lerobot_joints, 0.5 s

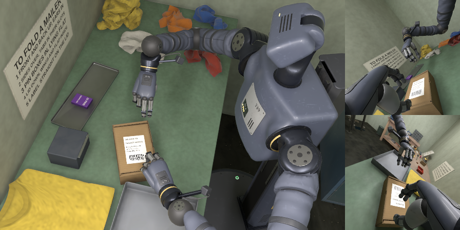R joints 25 51 -18 125 86 -79 -25, 414 -172 169, 4 13 -99, 30 94 14, 40, tips 15 19 125, 24 74 125, 6 75 126, -10 40 66, -21 39 59. L joints 72 63 -99 122 -15 10 82, 427 59 155, 18 -59 -79, -23 75 -62, 41, tips 15 -19 124, 24 -74 125, 6 -75 125, -10 -40 66, -21 -39 59. Torso joints 690. Base. Camera 547 645 1246, -16 -58 -80, -98 17 7
{"right_j1.pos": 24.8, "right_j2.pos": 50.7, "right_j3.pos": -17.6, "right_j4.pos": 125.3, "right_j5.pos": 85.9, "right_j6.pos": -78.6, "right_j7.pos": -25.5, "right_grip.pos": 42, "right_thumb_x.pos": 14.6, "right_thumb_y.pos": 19.3, "right_thumb_z.pos": 124.7, "right_index_x.pos": 23.9, "right_index_y.pos": 74.4, "right_index_z.pos": 125.2, "right_middle_x.pos": 6.4, "right_middle_y.pos": 74.6, "right_middle_z.pos": 125.5, "right_ring_x.pos": -9.9, "right_ring_y.pos": 40.4, "right_ring_z.pos": 65.7, "right_little_x.pos": -21.3, "right_little_y.pos": 38.8, "right_little_z.pos": 59.3, "left_j1.pos": 72.4, "left_j2.pos": 63.2, "left_j3.pos": -98.8, "left_j4.pos": 122.2, "left_j5.pos": -15.2, "left_j6.pos": 10.0, "left_j7.pos": 81.9, "left_grip.pos": 42, "left_thumb_x.pos": 14.7, "left_thumb_y.pos": -18.7, "left_thumb_z.pos": 123.9, "left_index_x.pos": 24.0, "left_index_y.pos": -74.2, "left_index_z.pos": 125.0, "left_middle_x.pos": 6.2, "left_middle_y.pos": -74.5, "left_middle_z.pos": 125.5, "left_ring_x.pos": -9.8, "left_ring_y.pos": -40.3, "left_ring_z.pos": 65.8, "left_little_x.pos": -21.3, "left_little_y.pos": -38.9, "left_little_z.pos": 59.5, "t1.pos": 690.1, "forward.pos": 0.0, "left.pos": 0.0, "turn_left.pos": 0.0}

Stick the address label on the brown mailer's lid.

{"right_j1.pos": 24.5, "right_j2.pos": 50.9, "right_j3.pos": -17.4, "right_j4.pos": 125.2, "right_j5.pos": 86.0, "right_j6.pos": -78.4, "right_j7.pos": -25.8, "right_grip.pos": 42, "right_thumb_x.pos": 14.8, "right_thumb_y.pos": 19.1, "right_thumb_z.pos": 124.7, "right_index_x.pos": 24.0, "right_index_y.pos": 74.8, "right_index_z.pos": 125.1, "right_middle_x.pos": 6.4, "right_middle_y.pos": 74.9, "right_middle_z.pos": 125.5, "right_ring_x.pos": -10.0, "right_ring_y.pos": 40.8, "right_ring_z.pos": 65.3, "right_little_x.pos": -20.6, "right_little_y.pos": 38.8, "right_little_z.pos": 59.3, "left_j1.pos": 72.3, "left_j2.pos": 63.2, "left_j3.pos": -98.8, "left_j4.pos": 122.1, "left_j5.pos": -15.2, "left_j6.pos": 10.0, "left_j7.pos": 81.9, "left_grip.pos": 42, "left_thumb_x.pos": 15.3, "left_thumb_y.pos": -18.2, "left_thumb_z.pos": 124.3, "left_index_x.pos": 24.0, "left_index_y.pos": -74.2, "left_index_z.pos": 125.0, "left_middle_x.pos": 6.2, "left_middle_y.pos": -74.6, "left_middle_z.pos": 125.4, "left_ring_x.pos": -9.9, "left_ring_y.pos": -40.2, "left_ring_z.pos": 65.2, "left_little_x.pos": -20.7, "left_little_y.pos": -39.1, "left_little_z.pos": 59.4, "t1.pos": 690.1, "forward.pos": 0.0, "left.pos": 0.0, "turn_left.pos": 0.0}
